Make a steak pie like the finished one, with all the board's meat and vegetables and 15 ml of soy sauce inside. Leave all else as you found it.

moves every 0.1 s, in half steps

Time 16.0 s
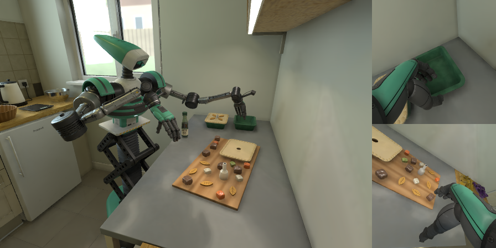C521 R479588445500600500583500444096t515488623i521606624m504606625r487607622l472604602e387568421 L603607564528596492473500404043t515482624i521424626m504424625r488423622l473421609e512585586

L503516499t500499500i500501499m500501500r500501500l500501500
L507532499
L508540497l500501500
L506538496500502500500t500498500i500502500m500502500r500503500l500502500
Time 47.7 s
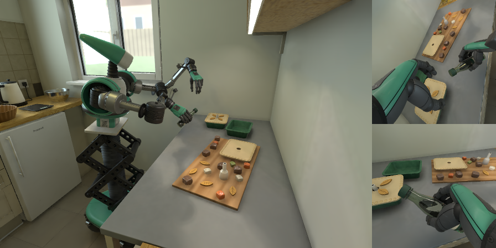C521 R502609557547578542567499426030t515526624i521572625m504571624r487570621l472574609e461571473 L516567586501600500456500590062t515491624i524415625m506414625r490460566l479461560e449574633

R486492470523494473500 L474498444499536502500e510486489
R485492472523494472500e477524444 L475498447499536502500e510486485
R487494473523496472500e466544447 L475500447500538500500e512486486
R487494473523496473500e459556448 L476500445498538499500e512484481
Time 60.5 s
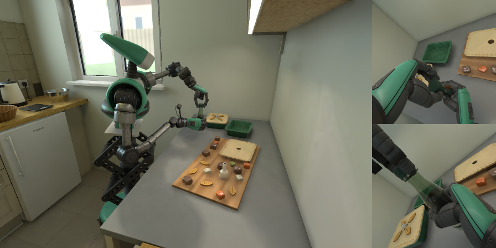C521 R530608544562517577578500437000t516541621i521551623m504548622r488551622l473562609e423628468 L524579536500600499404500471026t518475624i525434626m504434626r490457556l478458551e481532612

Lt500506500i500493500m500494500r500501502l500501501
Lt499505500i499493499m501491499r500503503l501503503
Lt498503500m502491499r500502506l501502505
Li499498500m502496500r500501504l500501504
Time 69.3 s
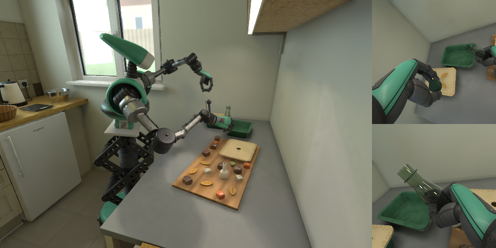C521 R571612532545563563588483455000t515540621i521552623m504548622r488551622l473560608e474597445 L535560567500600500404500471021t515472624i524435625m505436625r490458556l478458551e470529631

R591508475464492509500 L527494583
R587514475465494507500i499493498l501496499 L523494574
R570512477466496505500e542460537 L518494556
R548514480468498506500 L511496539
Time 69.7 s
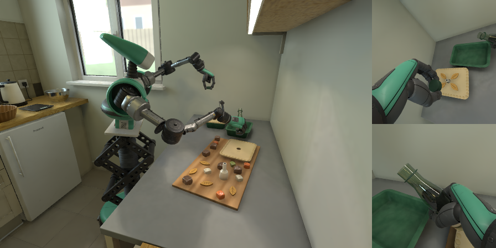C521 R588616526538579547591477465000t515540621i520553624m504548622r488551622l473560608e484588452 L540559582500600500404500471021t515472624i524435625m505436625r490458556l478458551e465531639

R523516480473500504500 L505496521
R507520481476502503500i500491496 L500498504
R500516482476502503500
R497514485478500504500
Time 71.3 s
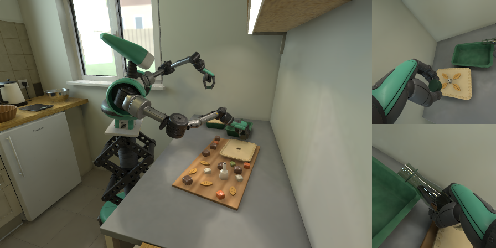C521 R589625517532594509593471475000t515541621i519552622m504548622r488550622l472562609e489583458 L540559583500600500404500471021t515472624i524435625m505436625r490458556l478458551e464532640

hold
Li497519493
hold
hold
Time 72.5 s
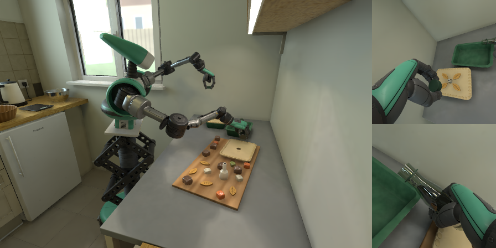C521 R589625517532594509593471475000t515541621i519552622m504548622r488550622l472562609e489583458 L540559583500600500404500471021t515472624i523435625m505436625r490458556l478458551e464532640

hold
hold
hold
R498496499497500501500
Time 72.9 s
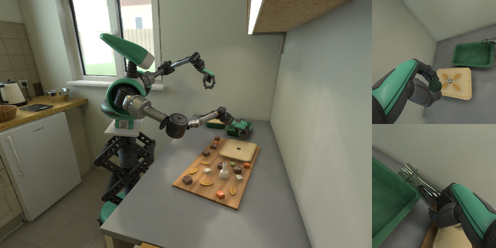C521 R589625516531594509593471475000t515541621i519552622m504548622r488550622l472562609e489583458 L540559583500600500404500471021t515472624i523435625m505436625r490458556l478458551e464532640

R498494499495500502500
R498494499
hold
R498498499
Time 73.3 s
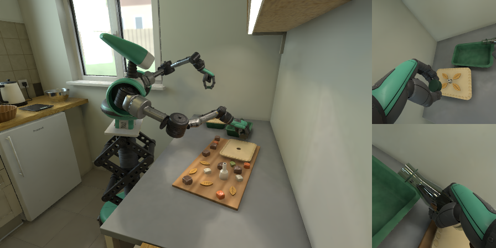C521 R589624516531595507593472476000t515541621i519552622m504548622r488550622l472562609e489583459 L540559583500600500404500471021t515472624i523435625m505436625r490458556l478458551e464532640

hold
hold
hold
R498496499497500501500
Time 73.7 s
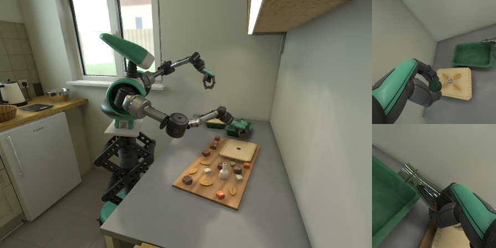C521 R589624516531595507593472476000t515541621i519552622m504548622r488550622l472562609e489583459 L540559583500600500404500471021t515472624i523435625m505436625r490458556l478458551e464532640

R499496497496500500500
R498496499
Lt503470489m501513494
hold
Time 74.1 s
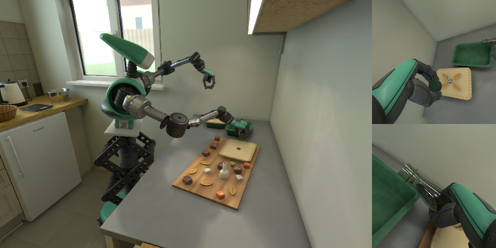C521 R589624516531595505593471477000t515541621i519552622m504548622r488550622l472562609e489582459 L540559583500600500404500471022t515472624i523436625m506436625r490458556l478458551e464532640

hold
hold
R498496499499500502500
R498496499497500501500
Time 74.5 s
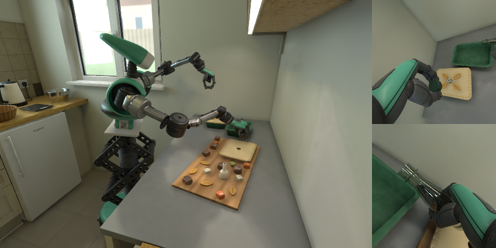C521 R589624516530595505593471477000t515541621i519552622m504548622r488550622l472562609e489582459 L540559583500600500404500471022t514473624i524436625m507436625r490458556l478458551e464532640

R498494499496500500500
R498496499
R498496499497500501500
hold
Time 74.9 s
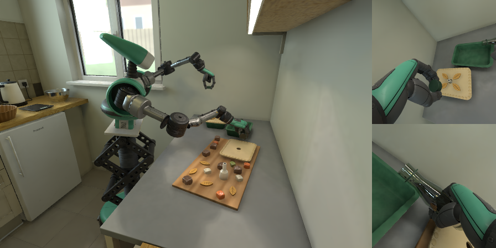C521 R589624515530595502593471478000t515541621i519552622m504548622r488550622l472562609e489582459 L540559583500600500404500471022t514473624i524436625m507436625r490458556l478458551e464532640

hold
hold
hold
R498496499497500501500e504490497
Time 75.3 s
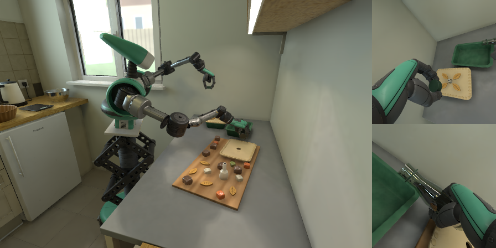C521 R588624515530595502593471478000t515541621i519552622m504548622r488550622l472562609e489582459 L540559583500600500404500471022t514473624i524436625m507436625r490458556l478458551e464532640

R499494497
R499494497497500501500
Lt504469488
hold
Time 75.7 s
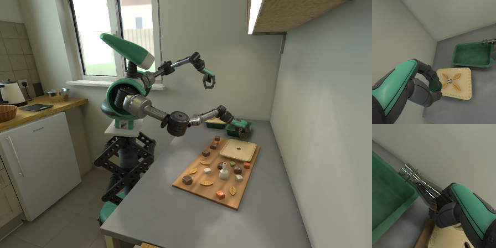C521 R588624515530596500593471478000t515541621i519552622m504548622r488550622l472562609e490581459 L540559583500600500404500471022t515473624i524436625m507436625r490458556l478458551e464532640

hold
hold
hold
hold
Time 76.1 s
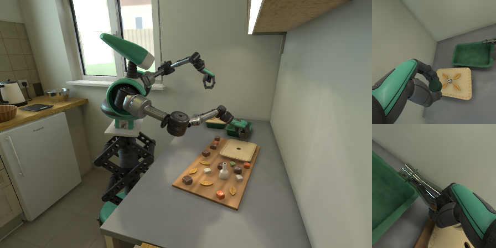C521 R588624515530596500593471478000t515541621i519552622m504548622r488550622l472562609e490581459 L540559583500600500404500471022t515473624i524436625m507436625r490458556l478458551e464532640

R498496499497500501500
R498496499495500502500
hold
hold
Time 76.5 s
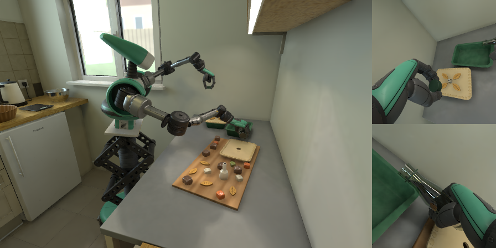C521 R588624515529596498593471479000t515541621i519552622m504548622r488550622l472562609e490580460 L540559583500600500404500471022t515473624i524436625m507436625r490458556l478458551e464532640

hold
hold
hold
R499494497497500501500
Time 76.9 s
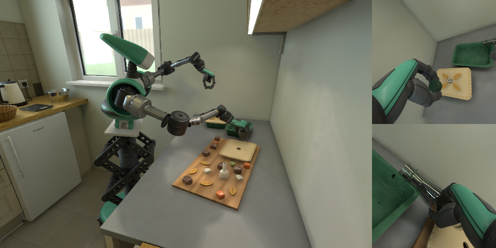C521 R588624515529596498593471479000t515541621i519552622m504548622r488550622l472562609e490580460 L540559583500600500404500471022t515473624i524436625m507436625r490458556l478458551e464532640

R499494497496500500500
R498496499496500500500
R498496499
hold
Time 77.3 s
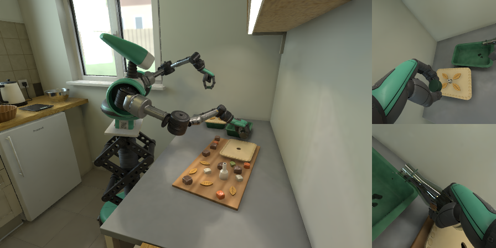C521 R588623514529596495594471480000t515541621i519552622m504548622r488550622l472562609e491580460 L540559583500600500404500471022t515473624i524436625m507436625r490458556l478458551e464532640

hold
hold
hold
hold
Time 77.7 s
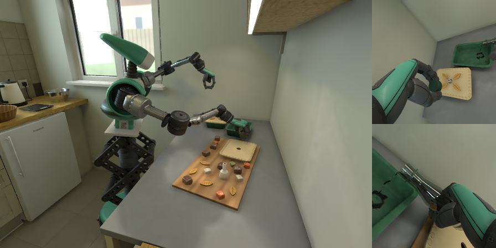C521 R588623514529596496594471480000t515541621i519552622m504548622r488550622l472562609e491580460 L540559583500600500404500471022t515473624i524436625m507436625r490458556l478458551e464532640

R498496499497500501500
hold
R499496502500500500500 Lt505469488
hold
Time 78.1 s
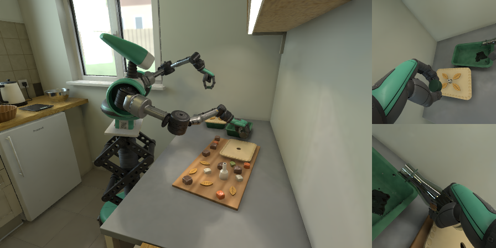C521 R588623514529596495594471480000t515541621i519552622m504548622r488550622l472562609e491580460 L540559583500600500404500471022t515473624i524436625m507436625r490458556l478458551e464532640

hold
hold
hold
hold
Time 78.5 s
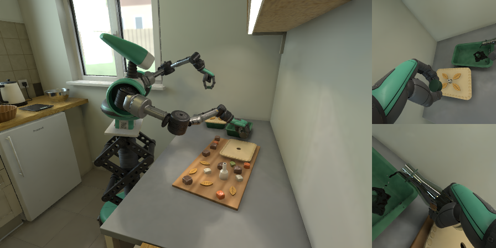C521 R588623514529596495594471480000t515541621i519552622m504548622r488550622l472562609e491580460 L540559583500600500404500471022t516473624i524436625m507436625r490458556l478458551e464532640

R498496499498500499500
hold
hold
hold
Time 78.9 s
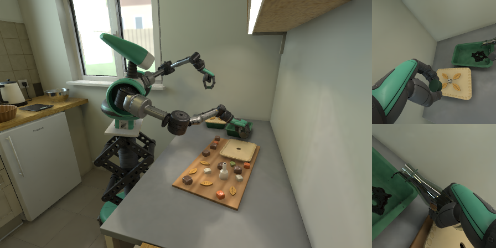C521 R588623514529595494593470480000t515541621i519552622m504548622r488550622l472562609e491580460 L540559583500600500404500471022t516473624i524436625m507436625r490458556l478458551e464532640

hold
R498498499499500502500
R498496499
hold
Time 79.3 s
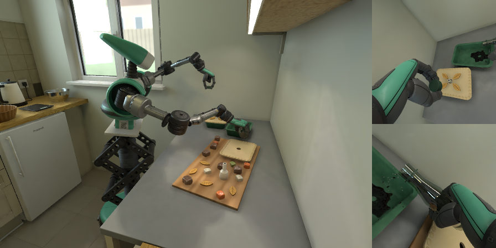C521 R588623514528596494594471480000t515541621i519552622m504548622r488550622l472562609e491580460 L540559583500600500404500471022t516473624i524436625m507436625r490458556l478458551e464532640

Lt503469488m499512495
hold
hold
hold
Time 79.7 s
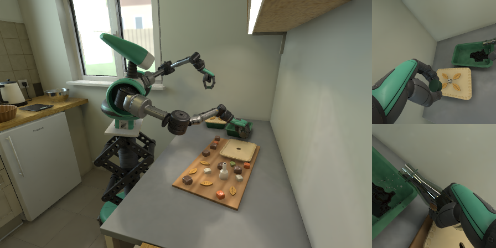C521 R588623514528596493594471480000t515541621i519552622m504548622r488550622l472562609e491580460 L540559583500600500404500471022t516473624i523436625m506436625r490458556l478458551e464532640

hold
R498498499497500501500
hold
hold
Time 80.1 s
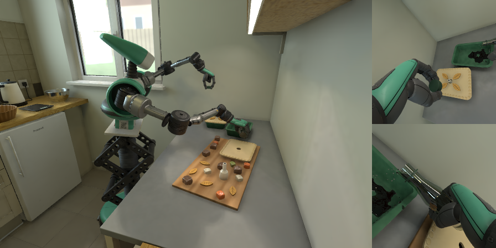C521 R588623514528596492594471481000t515541621i519552622m504548622r488550622l472562609e491580461 L540559583500600500404500471022t516473624i523436625m506436625r490458556l478458551e464532640

hold
hold
hold
R500496500498500499500
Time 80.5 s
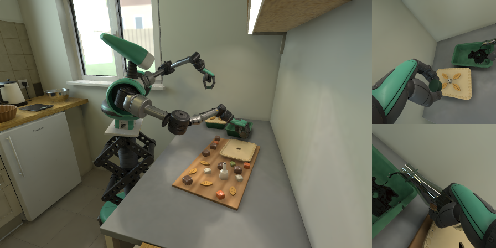C521 R588623514528596492594471481000t515541621i519552622m504548622r488550622l472562609e491580461 L540559583500600500404500471022t516473624i523436625m506436625r490458556l478458551e464532640

hold
hold
R497496501
Lt502469488i497519492m500511495
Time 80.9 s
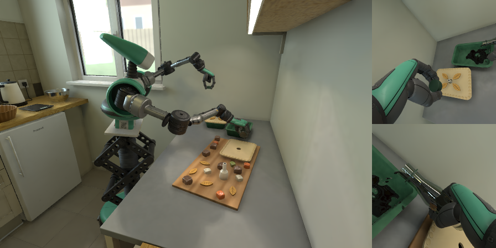C521 R588623514528595491594470481000t515541621i519552622m504548622r488550622l472562609e491580461 L540559583500600500404500471022t516473624i523436625m506436625r490458556l478458551e464532640

hold
hold
hold
R498498499502500501500
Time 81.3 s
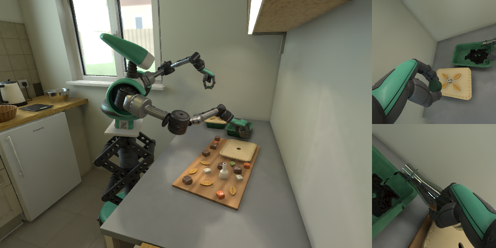C521 R588623514528596492594470481000t515541621i519552622m504548622r488550622l472562609e491580461 L540559583500600500404500471022t514473624i523436625m507436625r490458556l478458551e464532640

R499500502510500498500
R501502507518500496500
R502504510524500497500
R501506512527500496500
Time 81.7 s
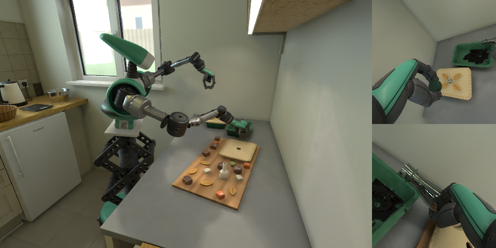C521 R589624516530595505593472477000t515541621i519552622m504548622r488550622l472562609e490581459 L540559583500600500404500471022t514473624i523436625m507436625r490458556l478458551e464532640

R500506513525500495500
R501502512522500496500
R501500507
R499498502504500500500
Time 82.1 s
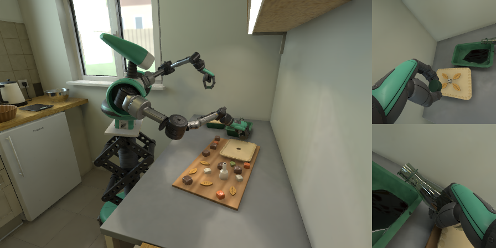C521 R589625518533593517592472473000t515541621i519552622m504548622r488550622l472562609e488584457 L540559583500600500404500471022t514473624i523436625m507436625r490458556l478458551e464532640

hold
hold
hold
hold
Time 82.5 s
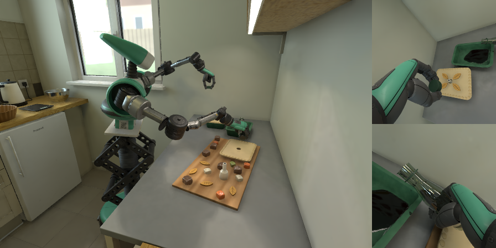C521 R589625518533593518592473473000t515541621i519552622m504548622r488550622l472562609e488584457 L540559583500600500404500471022t514473624i523436625m507436625r490458556l478458551e464532640

hold
hold
hold
hold
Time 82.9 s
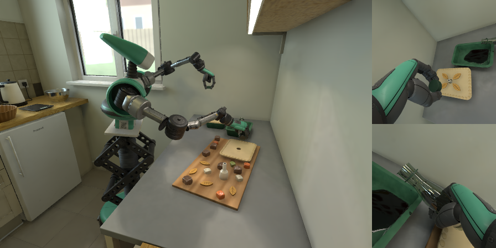C521 R589625518533593518592473473000t515541621i519552622m504548622r488550622l472562609e488584457 L540559583500600500404500471022t514473624i523436625m507436625r490458556l478458551e464532640

hold
hold
hold
hold
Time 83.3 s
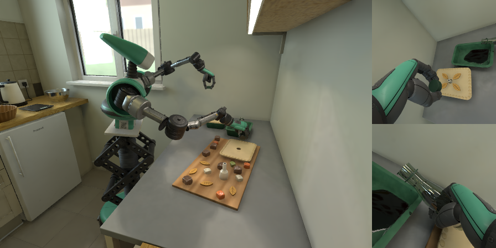C521 R589625518533593518592473473000t515541621i519552622m504548622r488550622l472562609e488584457 L540559583500600500404500471022t514473624i523436625m507436625r490458556l478458551e464532640

hold
Lt505469488m499512495
hold
hold
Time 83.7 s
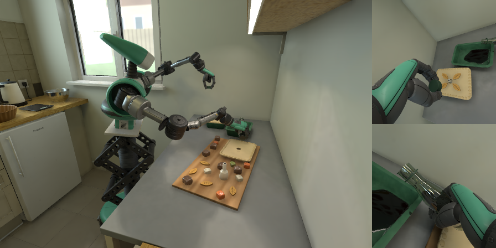C521 R589625518533593518592473473000t515541621i519552622m504548622r488550622l472562609e488584457 L540559583500600500404500471022t515473624i523436625m506436625r490458556l478458551e464532640

R499488502503500499500
R500482504505500498500
R499484506507500499500
R499488506510500498500
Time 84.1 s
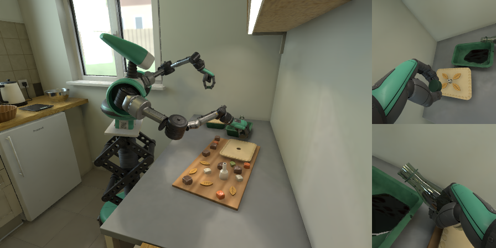C521 R589623520534592522592473472000t515541621i519552622m504548622r488550622l472562609e488584457 L540559583500600500404500471022t515473624i523436625m506436625r490458556l478458551e464532640

R501490507513500497500
R500488509513500497500
R501484512517498497500e497498492
R502480514522500496500e497498492
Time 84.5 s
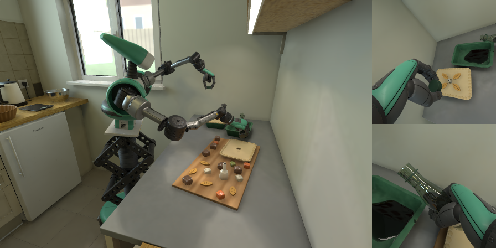C521 R590620522536588533592474469000t515541621i519552622m504548622r488550622l472562609e487585456 L540559583500600500404500471022t515473624i523436625m506436625r490458556l478458551e464532640

R499476515522500496500
R494476517522500496500
R480478517524500497500
R461480520527500496500
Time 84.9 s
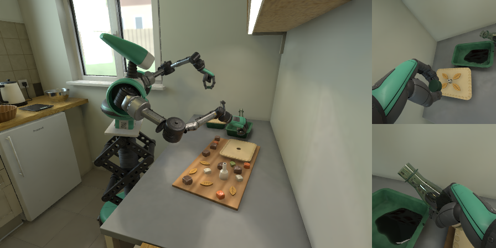C521 R587615527538579548591478464000t515541621i519552623m504548622r488550622l472562609e485586454 L540559583500600500404500471022t515473624i523436625m506436625r490458556l478458551e464532640

R435482521530504493500
R415482522533506492500 L497500496
R407484525535508493500 L490504479
R406484526535508493500e451538473 L482510455
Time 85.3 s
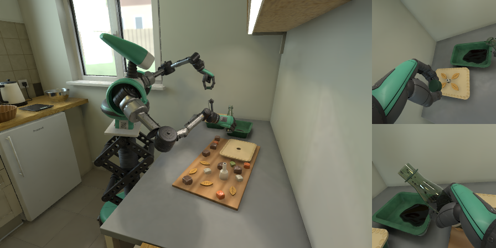C521 R570611532546562563587483454000t515541621i519552623m504548622r488550622l472562609e476595446 L539560580500600500404500471022t515473624i523436625m506436625r490458556l478458551e464532640

R407488525536508491500e450538479 L476516432t503469488i498519493
R407492525534508490500e446544486 L470520418
R406496526534508490500e444550496 L467522409
R406498526534508490500e440550503 L467522407
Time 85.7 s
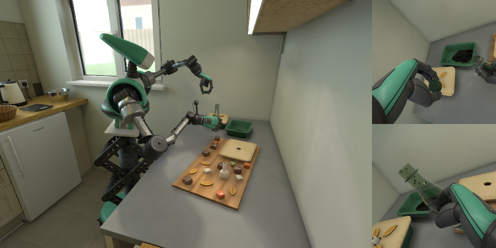C521 R550608537554541574583490445000t515541621i519552623m504548622r488550622l472562609e464604443 L533565562500600500404500471022t514473624i524436625m506436625r490458556l478458551e470530632

R407500529534508490500e436550510 L467524407
R409500530534508490500e437548518 L467524409
R420502525528508494500e445540519 L469524415
R439500518520506497500e460530518 L472524423
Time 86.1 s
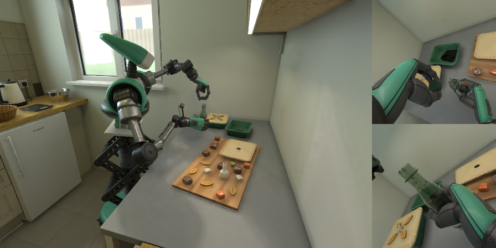C521 R532608543561520577578498438000t515542621i519552623m504548622r488550622l472562609e451614446 L526570542500600500404500471022t514473624i524436625m506436625r490458556l478458551e477529619

R468500511512504499500e478516512 L481524445
R488500505 L489524468
L496516487
hold
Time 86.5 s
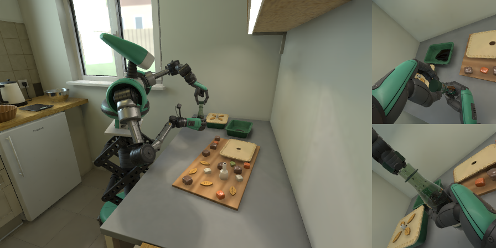C521 R530608544562517577578500437000t515542621i519552623m504548622r488550622l472562609e448616447 L524574536500600500404500471022t514473624i524436625m506436625r490458556l478458551e480529612

hold
hold
hold
hold
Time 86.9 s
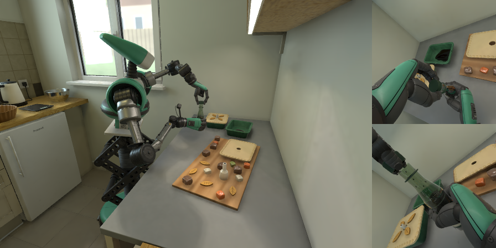C521 R530608544562517577578500437000t515542621i519552623m504548622r488550622l472562609e448616447 L524574536500600500404500471022t514473624i524436625m506436625r490458556l478458551e480529612

R500502500
hold
R500500500
R500498500497500501500
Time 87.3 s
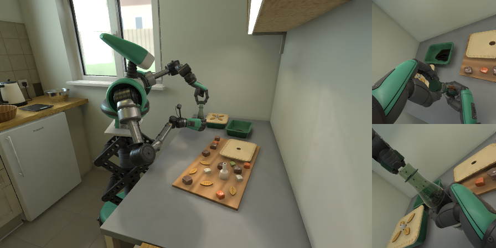C521 R530608544562518577578500437000t515542621i519552623m504548622r488550622l472562609e448616447 L524574536500600500404500471022t514473624i524436625m506436625r490458556l478458551e480529612

hold
L500500500499500502500
L504504500495500513500
L512510499493500523500
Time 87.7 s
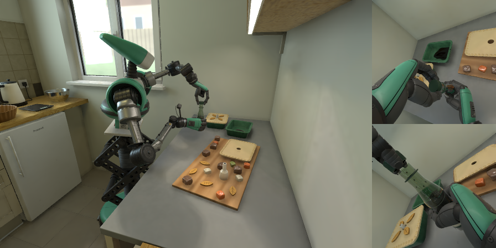C521 R530608544562518577578500437000t515542621i519552623m504548622r488550622l472562609e448616447 L525575536493600498405493471022t514473624i524436625m506436625r490458556l478458551e480530612

L512510499492500525500
L506506501494500521500
L502502501496500512500
hold
